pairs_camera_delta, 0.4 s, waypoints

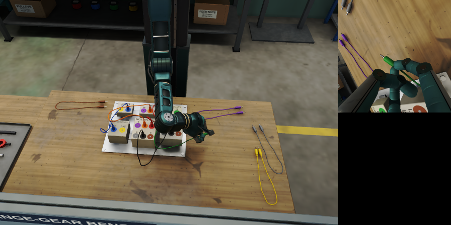R 144 94 1150, 44 42 80, -82 55 16, 14, tips 0 30 107, 6 4 148, -8 5 149. Base. Camera 1866, 0 -63 -77

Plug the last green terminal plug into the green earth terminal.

position x=-25 y=-55 z=-3 rotation rx=-8.0 ry=-14.1 rz=+13.0 grip=-14 thumb thumb_x=+0 thumb_y=+0 thumb_z=+0 index index_x=-7 index_y=-3 index_z=-5 middle middle_x=+8 middle_y=-5 middle_z=-5 | base forward=+0 left=+0 turn_left=+0.0
